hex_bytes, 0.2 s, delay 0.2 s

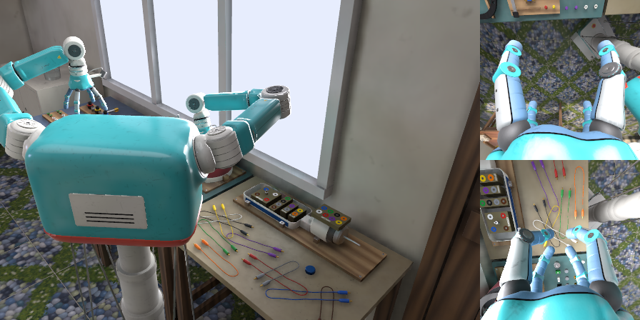R -95 739 1269, 22 93 -30, -97 25 6, 29, tips 0 -21 123, 22 0 123, 0 22 123, -22 0 123. L -557 577 1367, 0 100 0, 100 0 -5, 126, tips 0 73 123, 73 0 123, 0 -73 123, -73 0 123. Base. Camera 1046, 1 50 87, 100 -2 0

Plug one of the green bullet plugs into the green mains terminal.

84C7CCA9D8A58B181DC2F800800800800800800800800800800800800800800800800800800000800800800800800800800800800800800800800800800
